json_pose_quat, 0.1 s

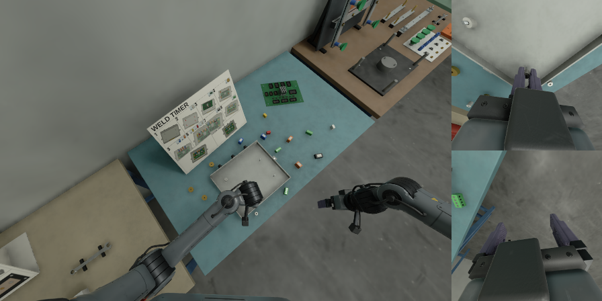R 292 -438 936, 0 0 -100, 0 -100 0, 94. L 302 -77 894, 0 0 -100, -29 -96 0, 12. Base. Camera 216 2 1714, 36 1 -93, 3 -100 0
{"right": {"position": [0.292, -0.438, 0.936], "rotation": [0.000, -1.000, 0.000, 0.000], "gripper": 0.094}, "left": {"position": [0.302, -0.077, 0.894], "rotation": [0.000, -0.989, 0.146, 0.000], "gripper": 0.012}, "base": [0.000, 0.000, 0.000]}

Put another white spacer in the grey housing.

{"left": {"position": [0.302, -0.077, 0.886], "gripper": 0.007}}
